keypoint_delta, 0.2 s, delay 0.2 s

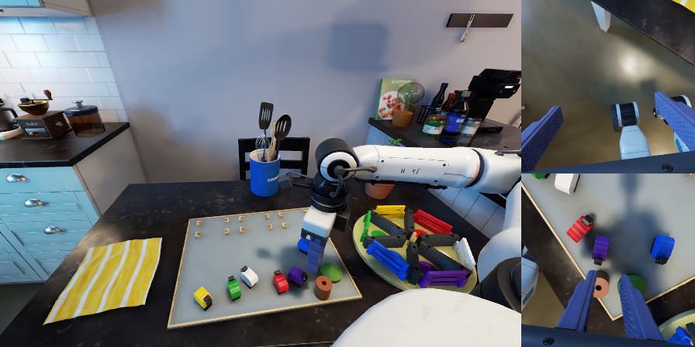R 128 424 321, 0 100 0, 51 0 86, 32. L -362 325 22, 0 100 0, 74 0 67, 128. Base. Head -42 31. Camera 525, 0 51 86, 100 0 0

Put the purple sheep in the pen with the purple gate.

R465524500495501502500500499 L500500500 B500500500
